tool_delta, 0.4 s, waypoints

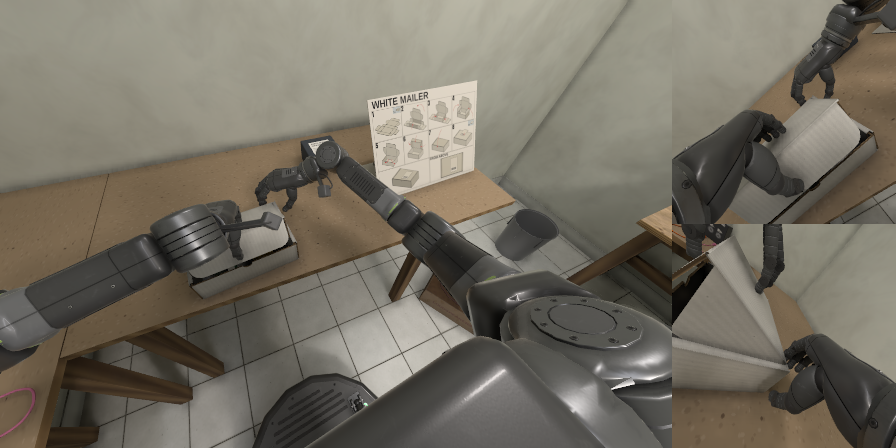R -158 503 481, -34 94 -2, -94 -34 -7, 45, tips 15 17 125, 21 77 126, 4 76 125, -13 78 122, -27 80 109. L -204 434 320, -5 99 15, 28 16 -95, 77, tips 15 1 124, 21 -92 126, 4 -92 125, -13 -92 122, -27 -94 107. Base. Head -27 46. Camera 1340, 3 77 64, 100 -3 0

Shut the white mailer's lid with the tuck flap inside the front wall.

R499499501500500500501t500500500i500499500m500500500r500500500l500500500 L499495521491501500486t500495501i500500499m500500500r500502500l500501500 B501500500
